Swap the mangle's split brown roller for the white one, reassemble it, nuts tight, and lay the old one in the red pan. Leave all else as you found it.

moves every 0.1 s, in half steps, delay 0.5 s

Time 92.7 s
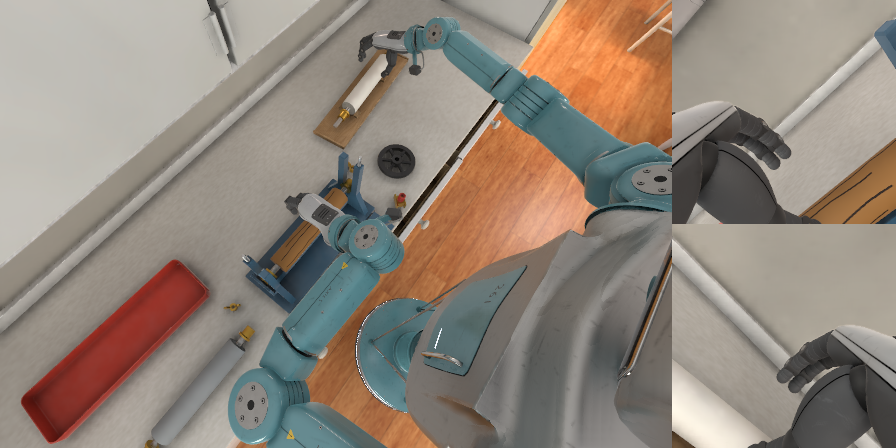C570 R529673438475596516419471551063t515508624i521585625m504586625e603628362 L488656310477596518575529441062t515492625i521414625m505415626e476631228

R500502500e502524499 Le531550507
L500498500
R502500499
hold
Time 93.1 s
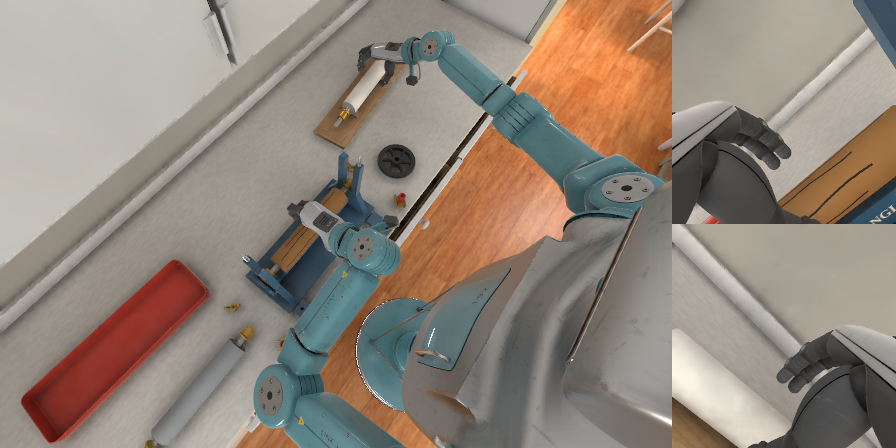C570 R529681438476596515419472551063t515508624i521585625m504586625e603640363 L488665310477596518575529441062t515492625i521414625m505415626e480650229

hold
R497512502 L497514502
R494522502 L495524504
R492528503 L492528506
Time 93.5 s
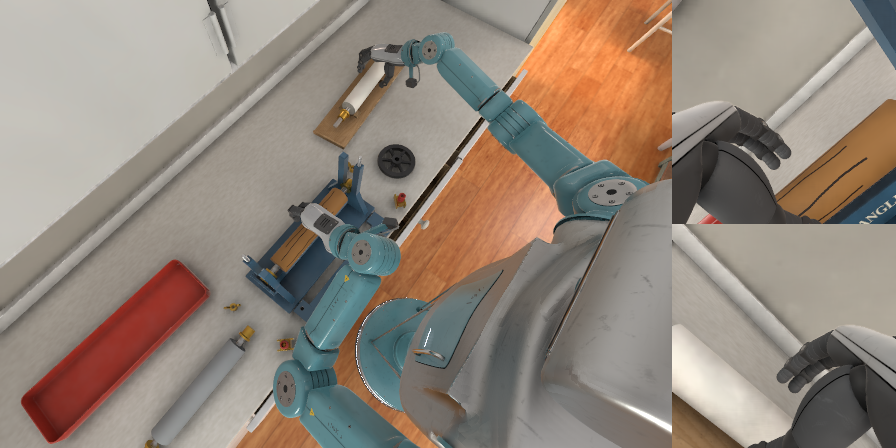C570 R529682438475596516419471551063t515508624i521585625m504586625e603646363 L488665310477596518575529441062t515492625i521414625m505415626e486661230

R492528506 L492526506
R492526506 L494526505
R494522505t500503500i500497500m500497500 L495524504t500498500i500503500m500503500
R497516502t500506500i500495500m500495500 L497516502t500496500i500505500m500505500
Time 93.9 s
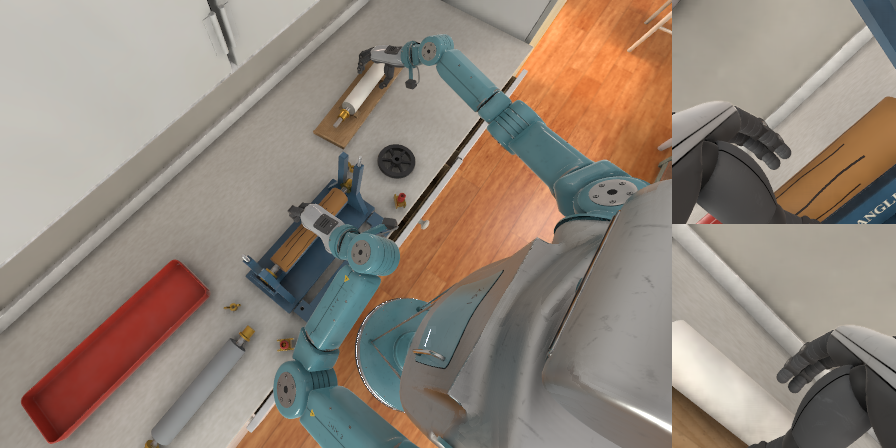C570 R528684438475596515419471551063t515508624i521585625m504586625e603646362 L488667311477596518575529441062t515492625i521414625m505415626e486662230

R498508501i500495500 L498508501i500505500m500506500
Rt500505500i500495500m500495500 Lt500496500i500505500m500506500
R500502500t500504500i500495500m500495500 Lt500496500i500505500m500506500
Rt500504500i500495500m500495500 Lt500496500i500505500m500506500
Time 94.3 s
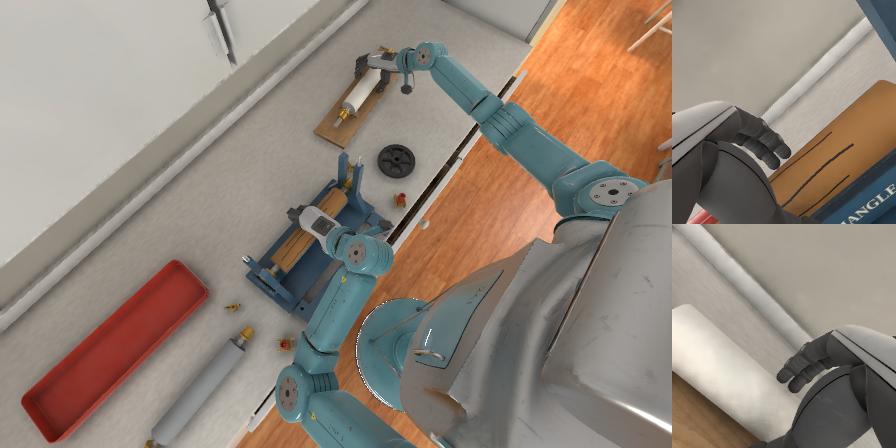C570 R527689439475596516419471551063t515508624i521585625m504586625e599646362 L486673312477596518575529441062t515492625i521414625m505415626e487664228

Rt500504500i500495500m500495500 Lt500496500i500505500m500501499
Rt500504500i500501500m499500500 Lt500496500i500505500
Rt501505499i500496499m500499499 Lt500500499i500501500m500501500
Rt501518497i500488498m500494499 Lt501488498i500508499m500507499
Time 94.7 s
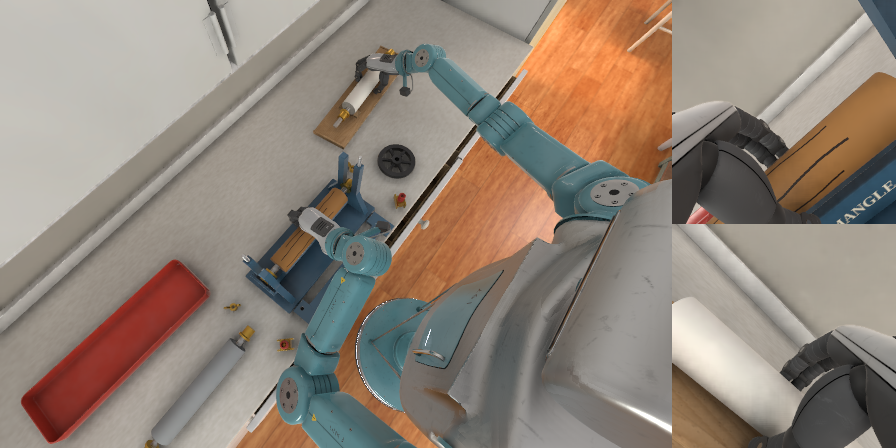C570 R527691440475596516419471551050t515514624i521579625m504580625e597646362 L486674312477596518575529441051t515487625i521421625m505422626e487664227

Rt502528493i499480496m500489498 Lt502475495i499516497m500510498
R500496500t503531491i499478494m500489497 L500496500t502467491i499521494m500512496
R500492500t503532491i499477494m500488497 L500490500
R500476500503496500500 L500476500t503467490i500522494m500513496
R502456499504490499500t503532490 L500452500t503466490i500521494m500512497
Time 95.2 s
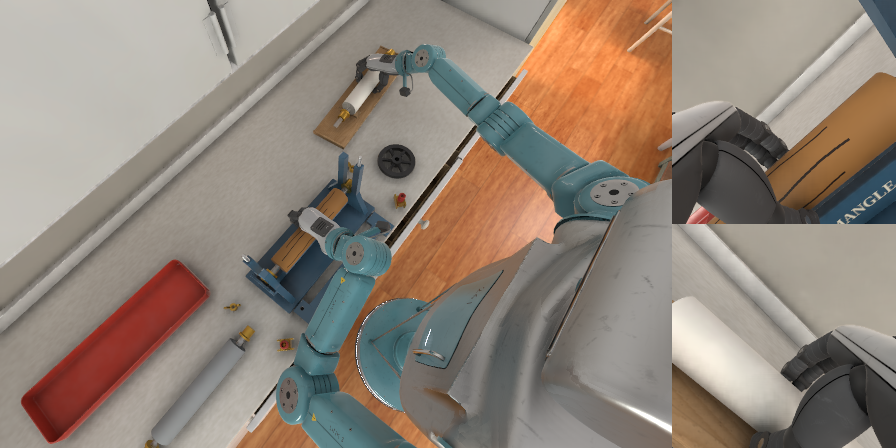C570 R527691440475596516419471551044t515518624i521576625m504577625e597646362 L486674312477596518575529441045t515484624i521425626m505424626e487664227

R504436492509482498500i500479494 L503432500
R505422481516474498500 L504420499
R510424467518468496500 L503412498e485460537
R513430455518466496500 L503410498e484456538
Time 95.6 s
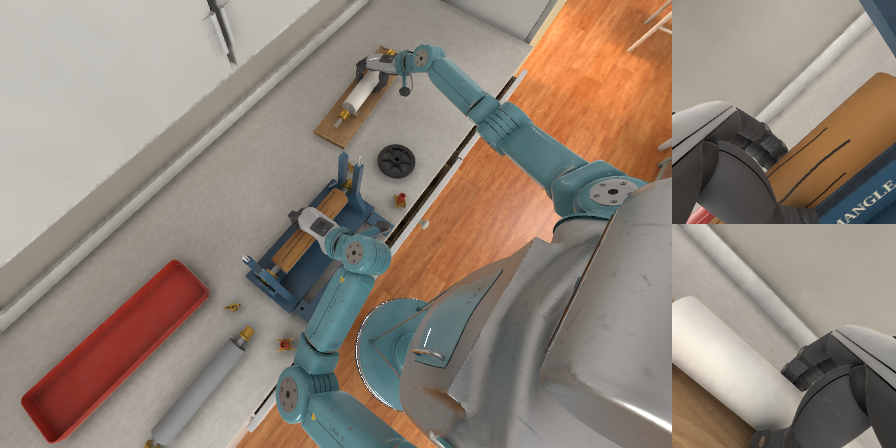C570 R526691440476596515419471551041t515519624i521574625m504575625e597646362 L486674312477596517575529441041t515483624i521427625m504427625e487664227

R514436446516466495500 L502412499e480448536
R515436445516466495500 L503416500e461420528
R517434446518468496500 L502414499e437380514
R517436446518468496500 L500414497e438366505
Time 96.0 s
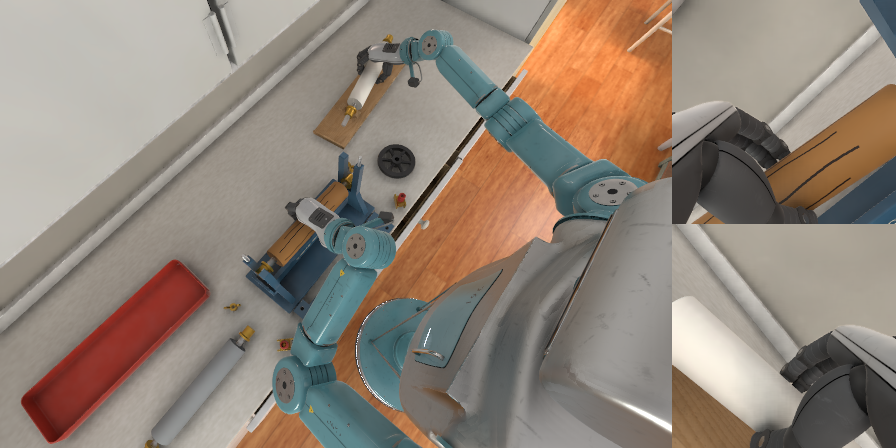C570 R527679437475595520412469536040t515518624i521573625m504574625e601645363 L486661312477596518575529441041t514483625i522428625m504427625e486660232

R515436445516466495500 L495416494e456386499
R514434446516466495500 L490420490e472410494
R515434448516466495500 L472438481500500500500e468426472
R517436446518466496500 L447464465t505466490e457438435
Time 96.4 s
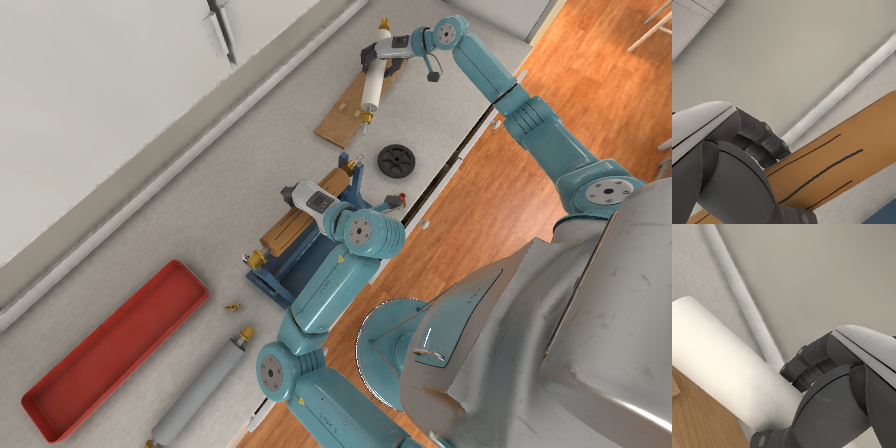C570 R530666427473593525405470510040t515518624i522573625m504574625e612644364 L486644313477596518575529441041t513483624i522428625m504427625e481648239

R514438446518466496500 L426486454500502500500e452450406
R514434446516468495500 L419492449e461472404
R513438445516468495500 L419496449e471496411
R508444445516468495500 L421494450e480508419
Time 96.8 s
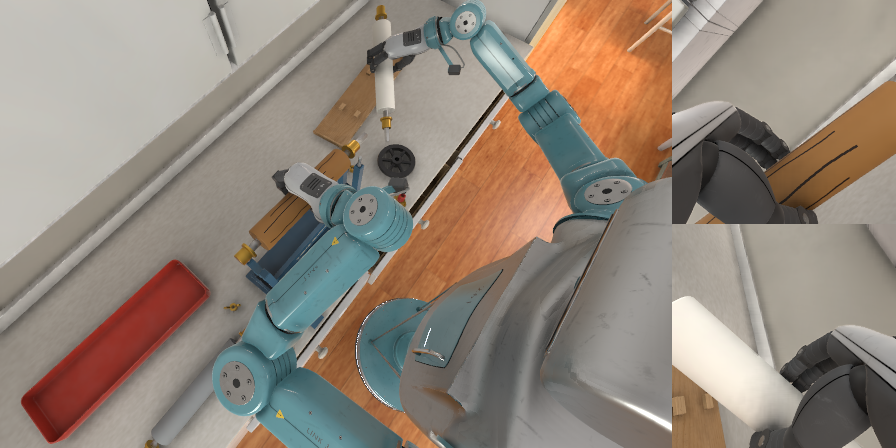C570 R533654416470590530405474483040t515518624i522573625m504574625e619641364 L484628311477596518575529441041t514483625i522428625m504427625e472624240

R504448446518468494500 L421494450e485508418
R500452444517468492500 L419496449e490508422
R495456441517468492500 L418494450e494506424
R490464439517468492500 L421494450e498512433
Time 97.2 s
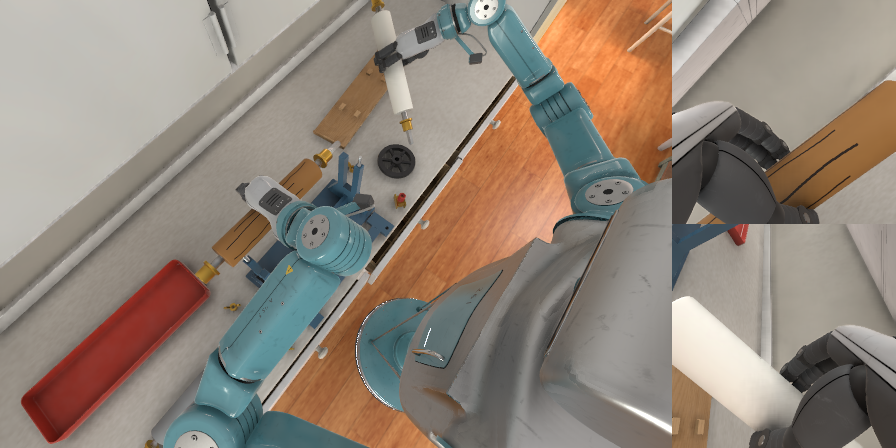C570 R535641405465588534411481458040t516518624i522573625m504574625e623636365 L469626302477596518574529440041t515483625i522428625m504427625e463614223

R486470440518468491500 L422494452500502500500
R482472438518468491500t501533490 L422496452
R476476437518470491500 L421496450
R471482434517470489500 L421494450
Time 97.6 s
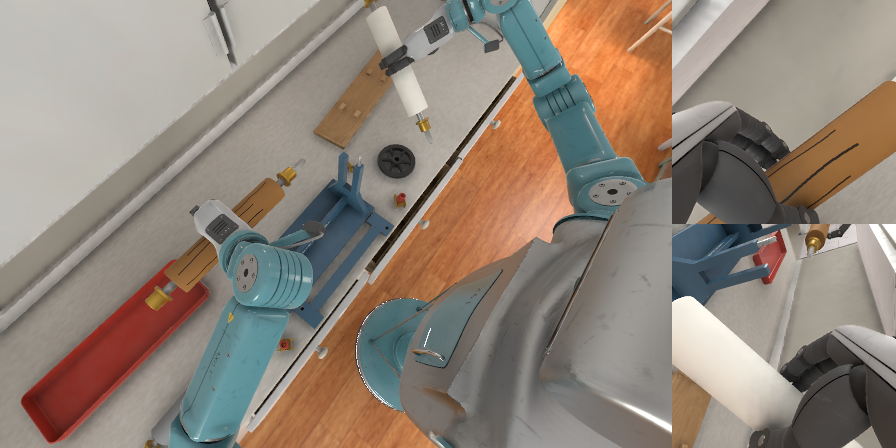C570 R535632394461585536423492437040t516518624i522573625m504574625e622632367 L452626292477596518574529440041t515483625i522428625m504427625e460616207

R467486435519470488500 L421496450
R464490434521470488500 L421496450
R460494432521470488500 L425502452
R459496431519470488500 L429506454501502502500
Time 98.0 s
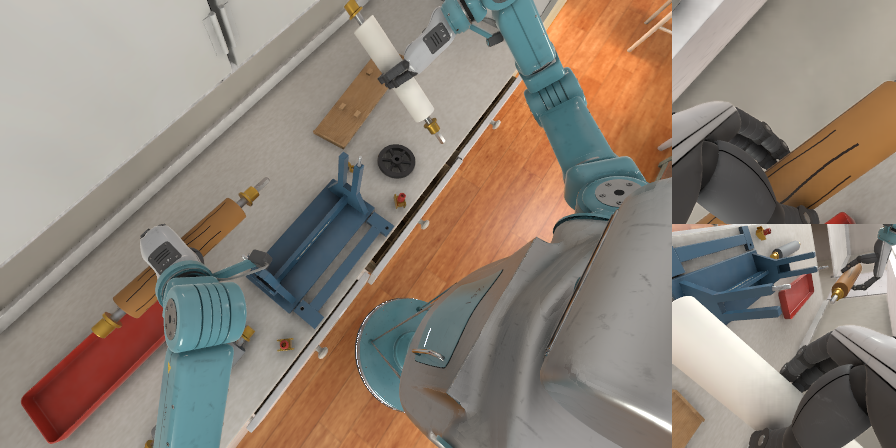C570 R532626382458582538440506421040t516518624i522573625m504574625e616629368 L435626282478596518574529439041t515483625i522428625m504427625e460618193

R457496432519470488500e437476494 L433514456
R458496434519472488500e445464495 L435520459
R458496434519472488500t500533490m501489497e445458492 L439528461500500500500
R460496432519470488500e442460487 L443536463
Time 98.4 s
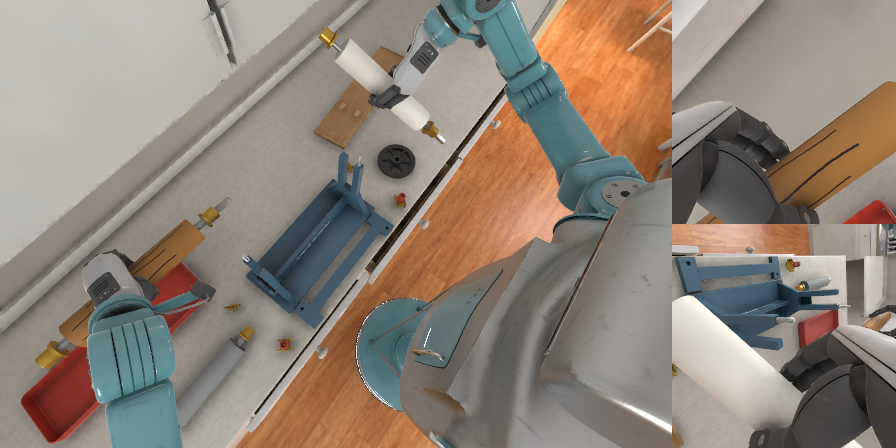C570 R524624368456580541459523412040t516519624i522574625m504574625e604627369 L418626272478596518574529439041t515483625i522428625m504427625e461619185

R459496431520470490500e441456483 L446544466
R459496431521470488500e444452480 L450550468
R458494434521470488500e438448472 L454556470
R458496434519470488500e440450468 L458564472500502500500
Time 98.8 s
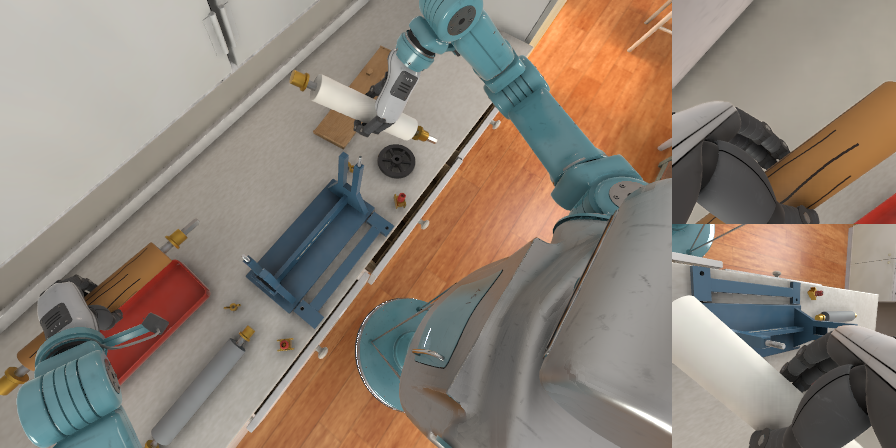C570 R515624354455578543481539410040t516519624i522574625m504574625e591622368 L403631263478596519573529438041t515483625i522428625m504427625e463620180

R460496432519472488500e436454461 L462570474
R460496432519472488500e437454455 L464576477
R460496432520470490500e442454451 L464576477
R460496432520470490500e441458444 L464576477
